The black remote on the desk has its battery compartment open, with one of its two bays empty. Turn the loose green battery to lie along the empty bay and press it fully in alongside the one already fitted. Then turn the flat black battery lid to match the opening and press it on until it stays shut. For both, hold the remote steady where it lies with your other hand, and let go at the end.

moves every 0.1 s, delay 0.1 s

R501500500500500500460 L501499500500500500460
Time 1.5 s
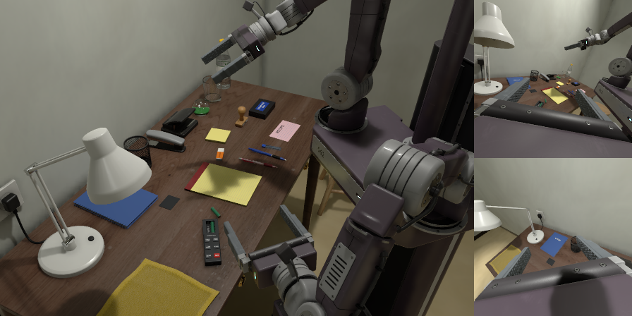C538 R482631521418552476472499596110e578562502 L510655405466510593594496535110e562600371

R500507497500495500460 L498506504498501500460
R500518491501488500460 L494518509496502500460
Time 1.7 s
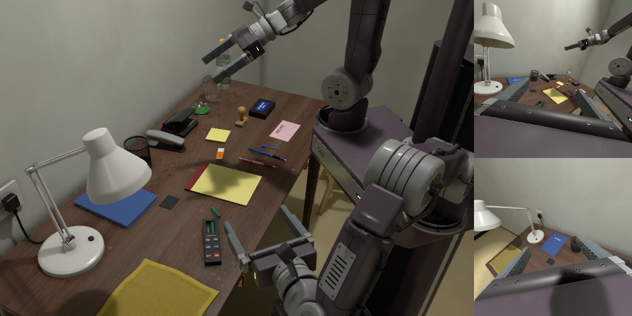C538 R482632520419552474469499595086e577562503 L510656405466511593594496535080e562600371

R499532485501480499460 L488531514493504499482
R499544479501473499464 L483541518491505498500
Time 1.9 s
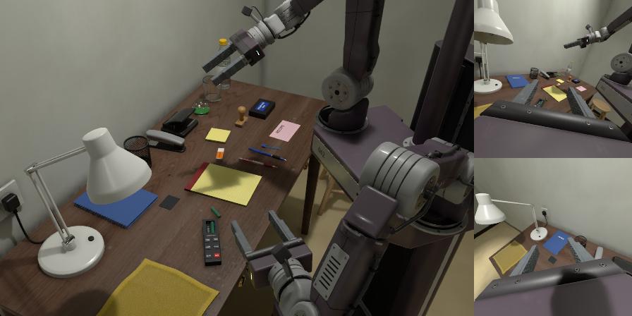C538 R482638517423553464457498590046e571562509 L508662408469515594595497532062e559603372

R499550477501469499500 L481547521489505498500
R500552476501468499500 L481549522489505499500
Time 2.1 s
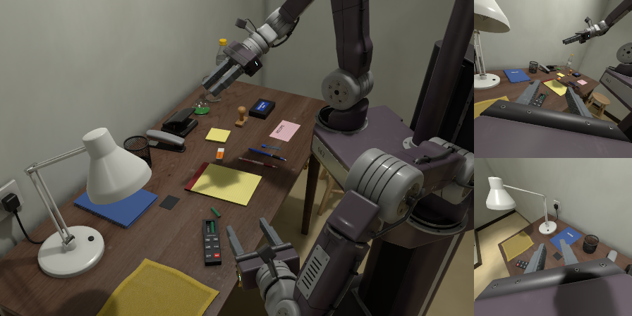C538 R481649512433554449438498579034e559565519 L504672412473522594596498528062e554608374

R502551476502467500500 L482549521489505499500
R503551476502467500500 L482549520489505498500
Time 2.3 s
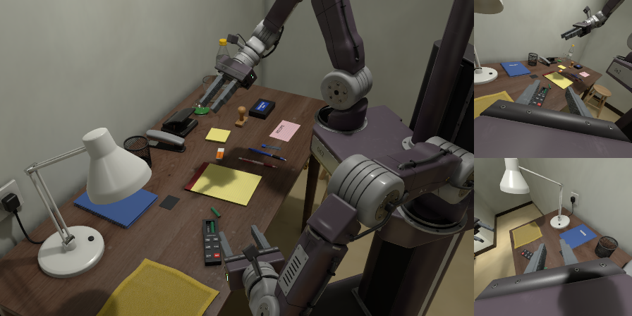C538 R481657508443554438425498567034e553568524 L501680415476528593597499525062e551611375

R503551477502468499500 L482549519488505498500
R504551478502468499500 L482549519488505499500
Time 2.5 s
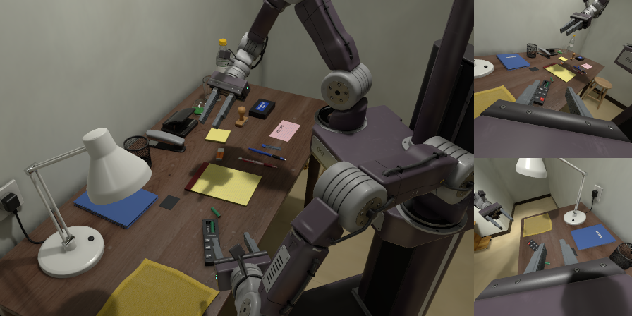C538 R481670502464556425409497541034e535580533 L496692421482537591598499520062e545620380

R504551479502468499500 L482548519489505499500
R504551479502468499500 L483547519489505499500
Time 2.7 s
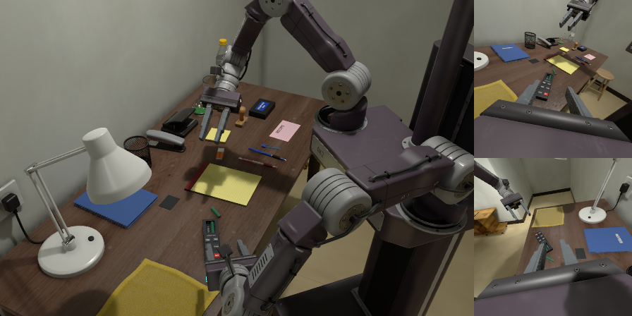C538 R482681498483557419402497519034e525590535 L492703425486544589599500516062e542627384

R503551480502468499500 L485540516490504499500
R503551481503468500500 L489530512492503499500
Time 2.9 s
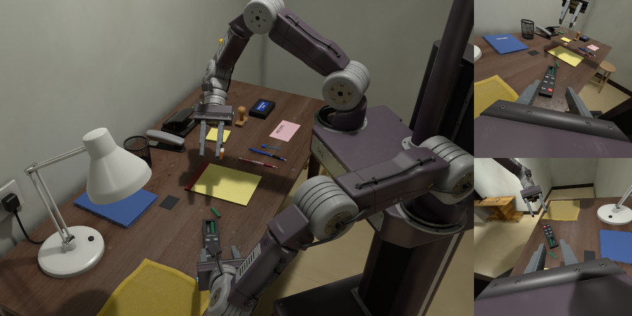C538 R483692494503557418400498495034e516602533 L489712429490550586599500512062e539634389

R503551482503469500500 L493519507495502500500
R502550482502470500500 L497509503
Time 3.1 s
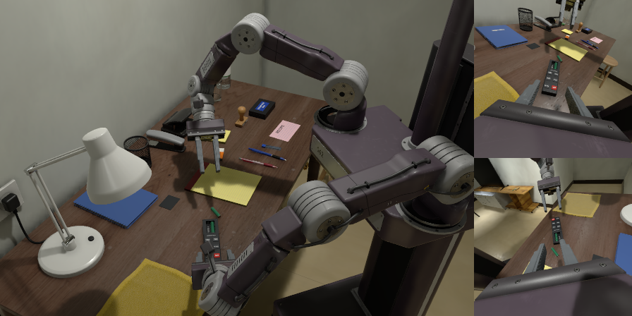C538 R483700491518558421403499477034e512609531 L487716430491553584599499511062e539637390

R502542485502474500500 L500503500
R501531490502481501500
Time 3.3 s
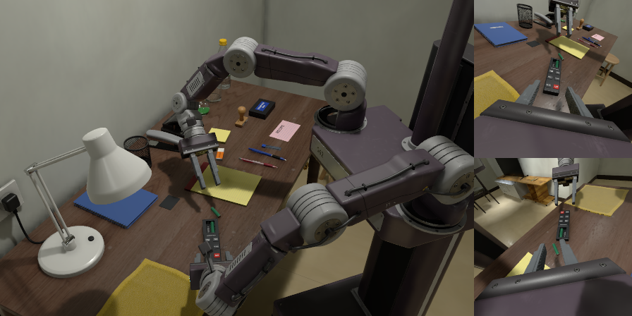C538 R483711487535559427410500457034e506623526 L487717431491554584599500510062e539639391

R501518494501489501500 L501499500
R501509497500494501500
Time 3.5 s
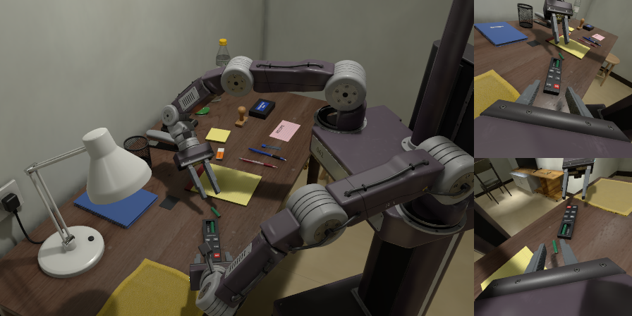C538 R484717485544560433417500445034e504639520 L486717431491554584599500510062e539640391

hold
R500500499
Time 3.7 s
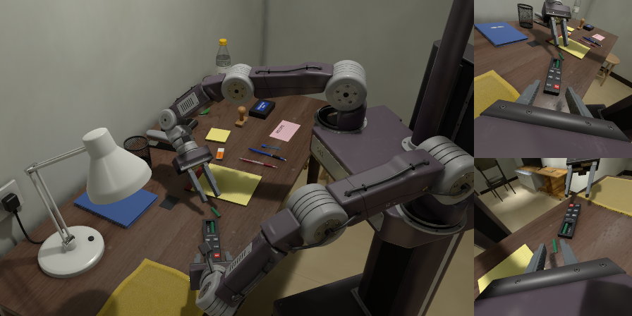C538 R484718485546560434418500443034e504640520 L486717431491554584599500510062e539640391

R500500499500500500500
hold
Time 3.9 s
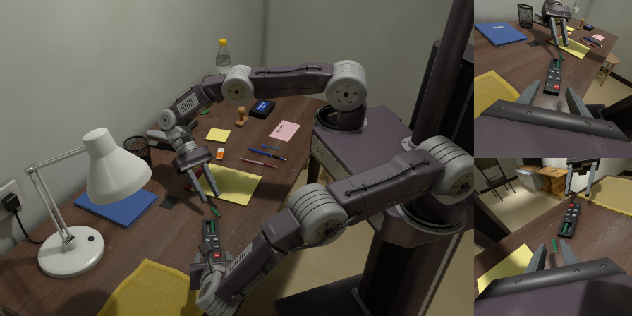C538 R483718485546560434418500443034e504642520 L486717431491554584599500510062e539640391

hold
hold
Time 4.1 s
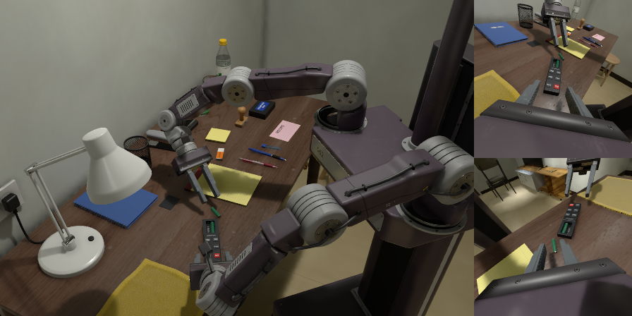C538 R483718485546560434418500443034e504642519 L486717431491554584599500510062e539640391

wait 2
R502498499 L502499500
R503497499 L503498500
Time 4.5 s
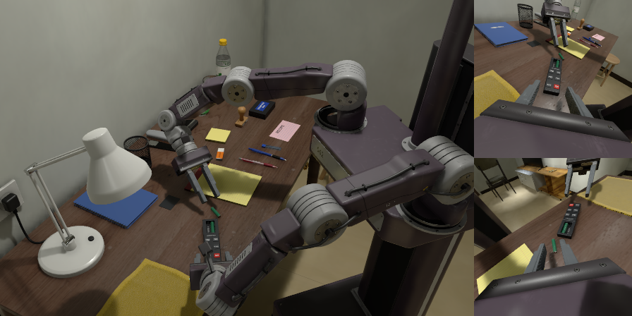C538 R483718485546560434418500443034e504642519 L487717431491554584599500510062e539640391

hold
L501499499499500500500
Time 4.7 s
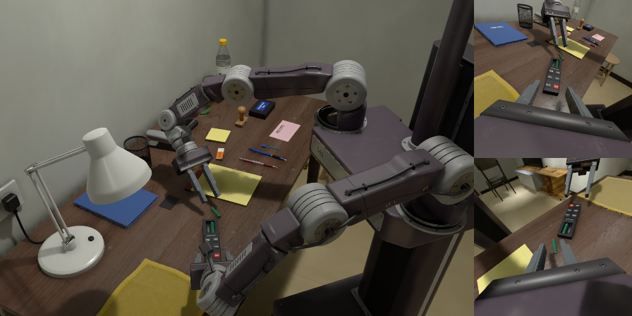C538 R484718485546560434418500443034e504641519 L487717431491554584599500510062e539639391

hold
L501499500500500500500
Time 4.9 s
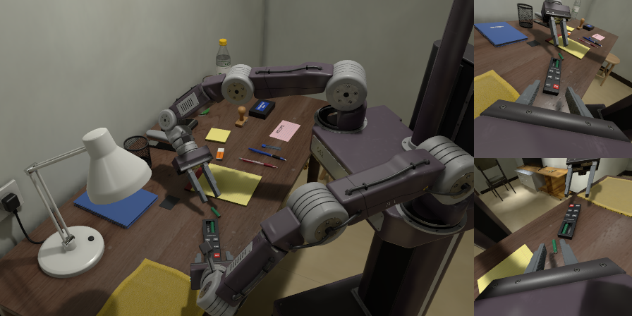C538 R484718485546560434418500443034e504641520 L487717431491555583599500510062e539639391

R502501499500500500496 L501500502500500500496
R505505495 L501506507
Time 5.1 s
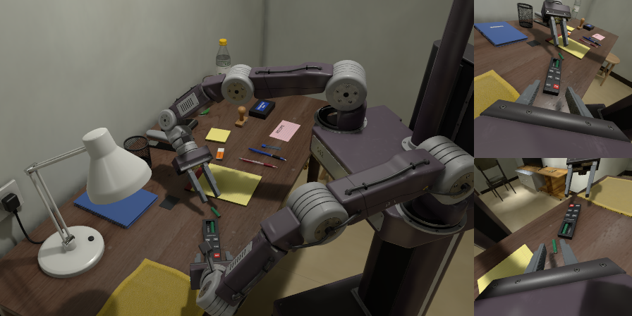C538 R484718485546560434418500443034e504641519 L487717431491555583599500510059e538639391

R507509491501500500500 L500511513
R507511491 L500513515
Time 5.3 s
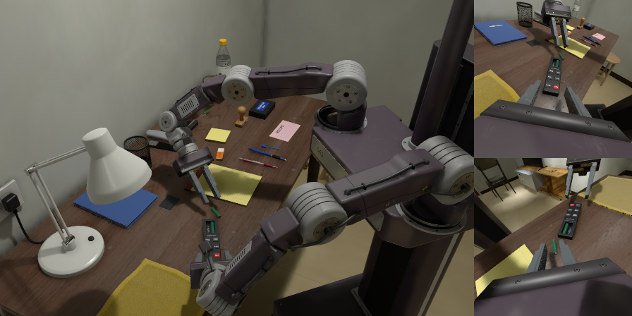C538 R485720483546560434418500443030e504641519 L487720434491555583599500510058e538641393

R505511493 L499512514
R504511496 L500511511
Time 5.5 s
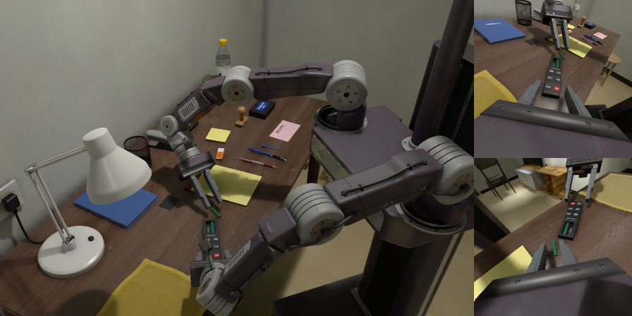C538 R486722482546560435418501443030e504641518 L486722436492555583599500510058e538642394

R503508497 L500509508
R502504498 L501505504
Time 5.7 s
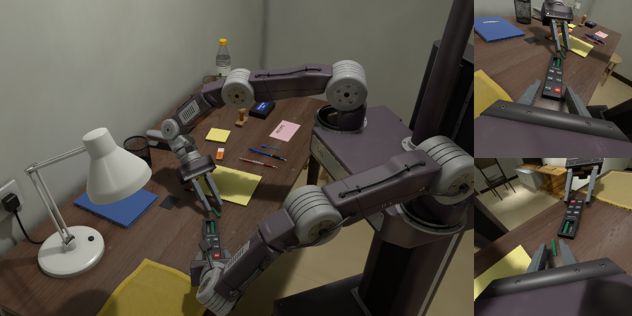C538 R486725481546560435418501443030e504644517 L486725439492555583599500510058e538645396

R501501499 L501501501
hold
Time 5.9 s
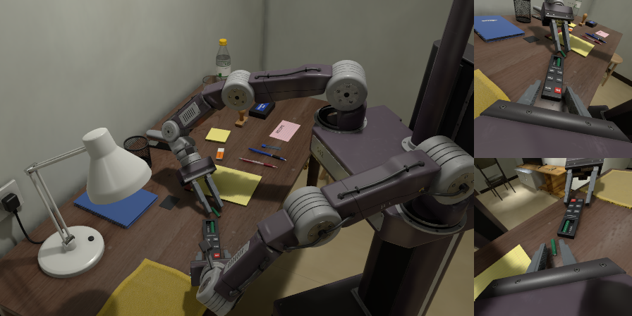C538 R486725481546560435418501443030e504644517 L486725439491555583599500510058e538646396

R501499500500500501477 L501499500501500500481
hold
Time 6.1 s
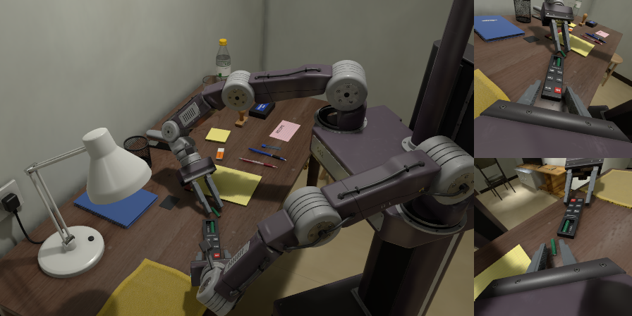C538 R486725481546560435418501443030e504644517 L486725439491555583599500510058e538646396

hold
hold
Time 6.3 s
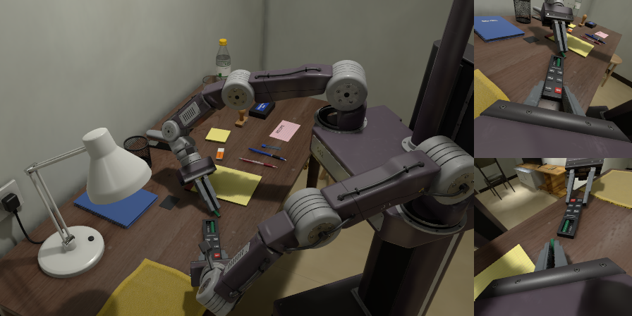C538 R486725481545560435418500443009e504644517 L486725439492554584599500510044e538647396

hold
R502499500500500500497 L501499500500500500494
R502499500500500500504
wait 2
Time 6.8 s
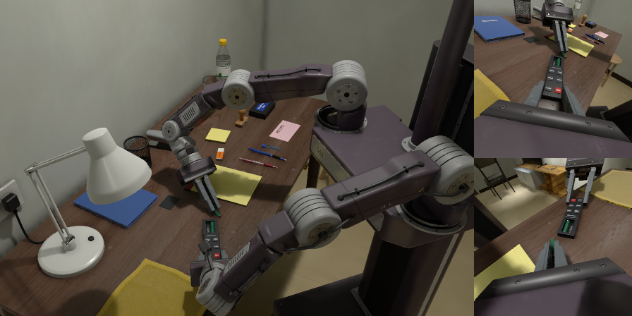C538 R486725481546560435418500443009e504644517 L486725439492554584599500510043e538647396

R501499499
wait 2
R501497500
R501487499
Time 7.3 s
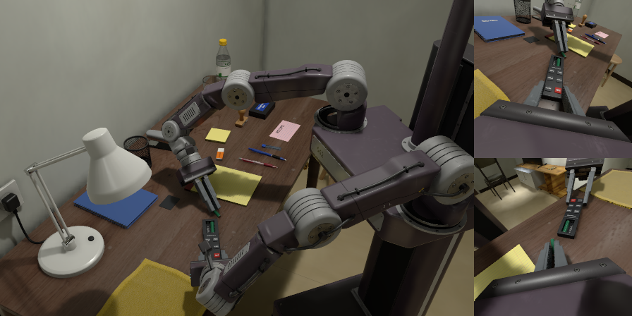C538 R486725481546560435418500443009e504643517 L486725439492554584599500510043e538647396

R501478498501501500500
R500478493503505501500 L502499499
